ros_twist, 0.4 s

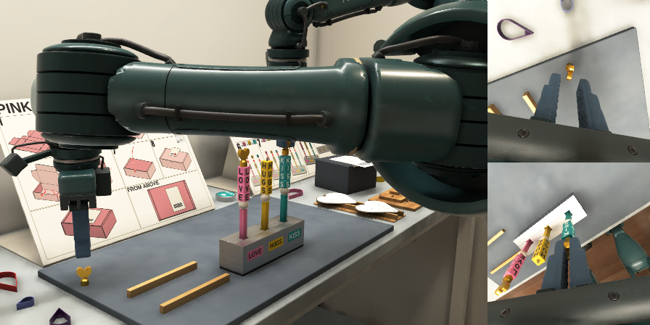R 421 -45 207, 0 0 -100, -39 -92 0, 5. L 556 272 76, 1 -1 -100, 83 -56 1, 21. Base. Camera -101 686 370, 63 -75 -22, -76 -65 1

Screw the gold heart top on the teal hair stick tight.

right_twist: {linear: {x: 0.001, y: -0.001, z: 0.001}, angular: {x: -0.02, y: -0.01, z: -1.36}}
right_gripper: {position: 0.020}
left_twist: {linear: {x: 0.000, y: 0.000, z: 0.000}, angular: {x: 0.00, y: 0.00, z: 0.00}}
left_gripper: {position: 0.021}
cmd_vel: {linear: {x: 0.000, y: 0.000}, angular: {z: 0.000}}
